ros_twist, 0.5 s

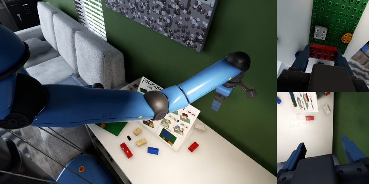R 718 -414 423, 17 0 -99, 98 13 17, 94. L 392 138 65, 1 0 -100, -93 -36 -1, 62. Base. Camera 126 -548 978, 45 53 -72, 76 -65 0

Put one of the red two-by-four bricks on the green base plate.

right_twist: {linear: {x: 0.000, y: 0.000, z: 0.000}, angular: {x: 0.00, y: 0.00, z: 0.00}}
right_gripper: {position: 0.094}
left_twist: {linear: {x: -0.005, y: 0.000, z: -0.053}, angular: {x: 0.00, y: 0.00, z: -0.05}}
left_gripper: {position: 0.052}
cmd_vel: {linear: {x: 0.000, y: 0.000}, angular: {z: 0.000}}
